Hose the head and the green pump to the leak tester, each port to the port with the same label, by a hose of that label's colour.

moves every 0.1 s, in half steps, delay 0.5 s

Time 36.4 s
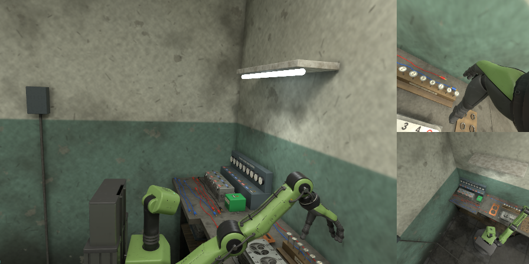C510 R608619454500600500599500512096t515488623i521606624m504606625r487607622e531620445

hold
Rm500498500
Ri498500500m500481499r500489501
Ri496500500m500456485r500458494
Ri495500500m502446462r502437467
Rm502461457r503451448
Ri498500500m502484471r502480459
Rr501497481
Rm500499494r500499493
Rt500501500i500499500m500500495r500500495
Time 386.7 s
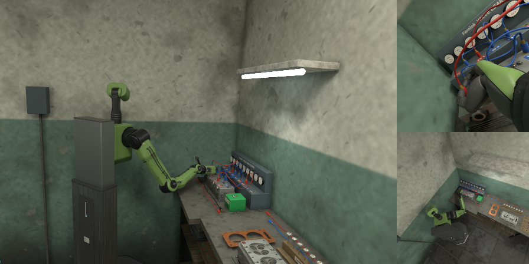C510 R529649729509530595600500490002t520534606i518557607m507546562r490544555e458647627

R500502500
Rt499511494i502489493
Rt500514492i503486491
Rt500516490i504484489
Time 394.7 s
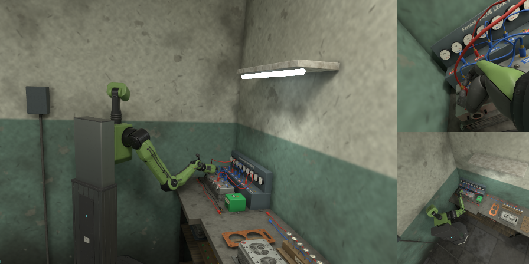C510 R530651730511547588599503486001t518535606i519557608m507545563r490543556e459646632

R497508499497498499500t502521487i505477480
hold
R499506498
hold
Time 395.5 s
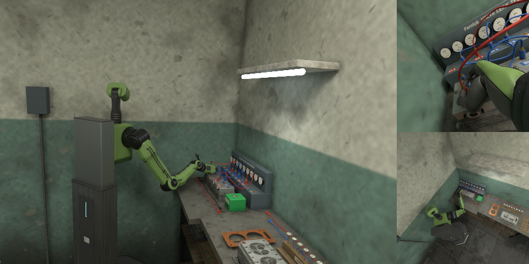C510 R529652729511549586599500487001t518535605i519557608m507545563r490543556e459646631

R500502500500502504500t501508496i502490494
R500498500498504507500t500499500i500500501
R501494497500504506500t500498500i499502500
R501492491t500497500i499503500
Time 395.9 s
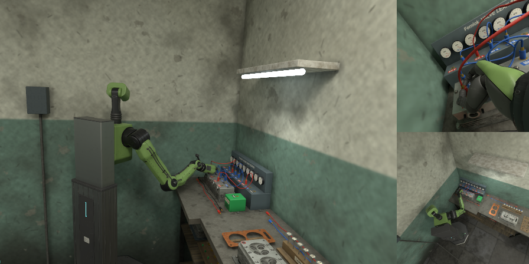C510 R529652729511549586599500488001t518535605i519557608m507545563r490543556e459646631

R498484479502502499500t500496501i499503499
R494472468499504498500t499492500i499509499m500499504r500499504
R489462461495500493500t499495500i499507499m500498507r500497506
R483458462489496487500t499498500m500498507r500497507
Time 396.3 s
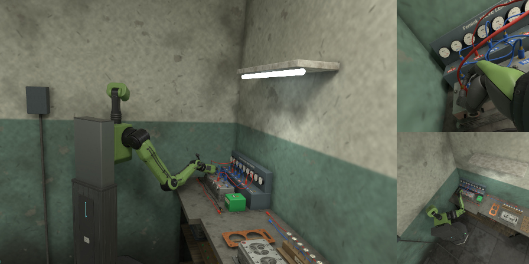C510 R529652729511550586599503485004t518533606i519559609m507545563r490543556e459646632

R468470463476488477500m500500506r500499505
R452484465463478467500m500500505r500500504
R443502471456470464500
R444512477453468463500
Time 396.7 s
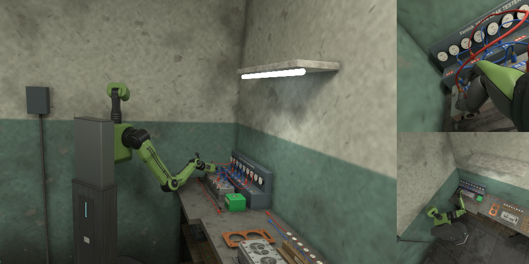C510 R528647723514550585599501484014t518526606i518567608m507544567r490541559e460646626

R447520485454468465500
R450522488454468465500
R452520493454468465500
R454518499454466465500
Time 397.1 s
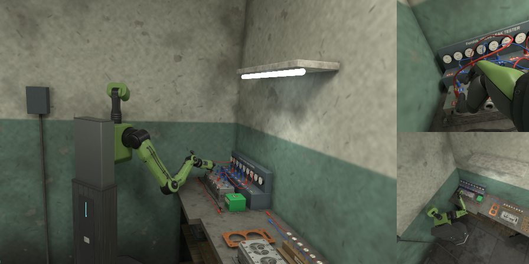C510 R520644716515566574598479499014t517527606i518568607m507543574r490540565e460646617

R459510512454466466500
R468504528454466466500
R481494544454464466500
R493488554456464464500
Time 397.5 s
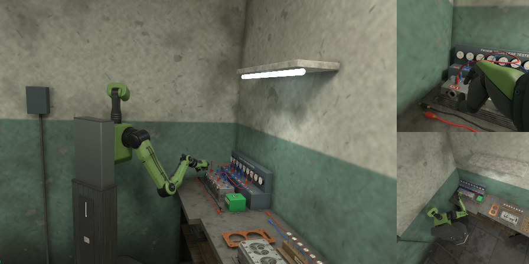C510 R510648712519583553586460531014t517527606i518568607m507543574r490540566e455649615

R506486554457464463500
R515488544460464460500
R523492530462466457500
R528494521461466455500
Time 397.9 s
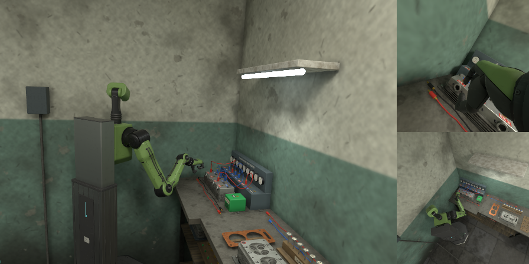C510 R504649715530590531565457563014t517527606i518568607m507543574r490540566e450652625

R534498516461468455500
R540500514463470455500
R550508512462470453500
R560512511462472453500
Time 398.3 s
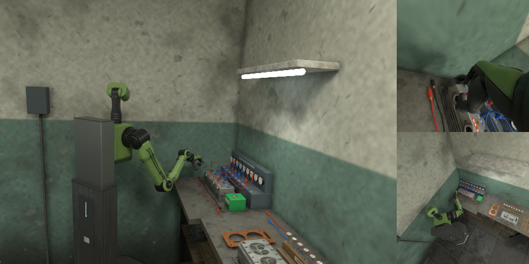C510 R508647724550586515534465587014t517527606i518568607m507543574r490540566e450649638

R558520505471482464500
R550522502483492479500
R532516498492496490500
R514508499
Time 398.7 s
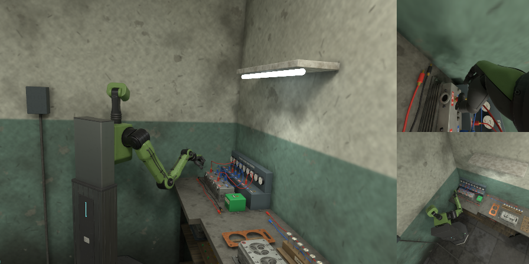C510 R517646727572569507505484599014t517527606i518568607m507543574r490540566e452647642

hold
hold
hold
R506500500500500500500
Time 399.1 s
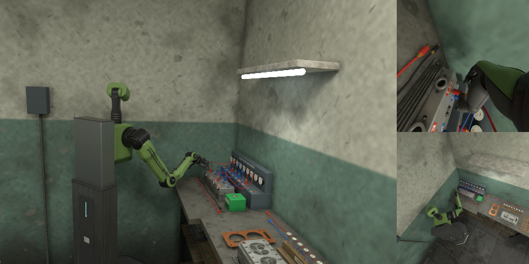C510 R528650727583556504495500600014t517527606i518568607m507543574r490540566e455645643

R513502499
R515502500500502500500
R513502501
R511502500
R506502500499500498500
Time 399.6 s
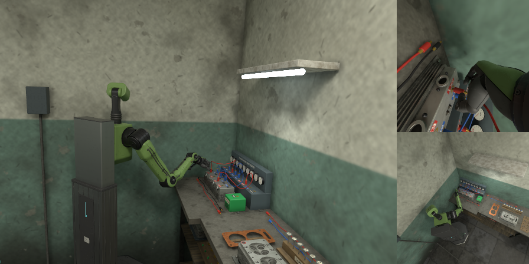C510 R528650727583555504495500600014t517527606i518568607m507543574r490540566e455645643

hold
Rr500500501
hold
R500500500t500505500i500495500
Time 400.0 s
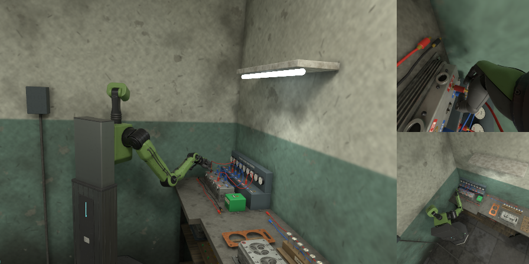C510 R531650727583555503496500600014t517527606i518568607m507543574r490540566e457644643

hold
Ri500495500
Ri500495500
Rt500501500i500495500
